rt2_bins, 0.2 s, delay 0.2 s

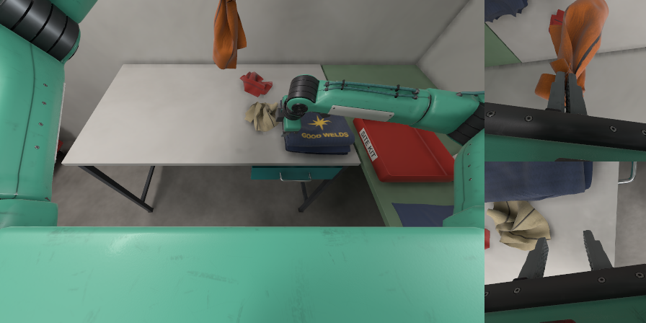R 580 -150 962, 34 0 -94, -94 -1 -34, 48. L 793 54 1297, 44 -23 -87, 44 90 -2, 3. Base. Head 0 58. Camera 124 3 1452, 53 0 -85, 0 -100 0

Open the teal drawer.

0 129 127 128 128 128 128 143 129 127 128 128 128 128 255 127 128 128 128 128
